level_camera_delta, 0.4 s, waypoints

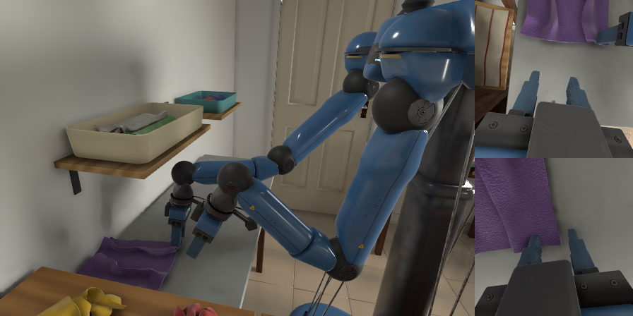R -177 550 730, -13 99 -4, 6 5 100, 43. L -91 447 565, -41 90 16, 24 -7 97, 43. Base. Camera 577, 1 35 94, 100 -2 0

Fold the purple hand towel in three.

R500514499500500498500 L500500500 B500500500
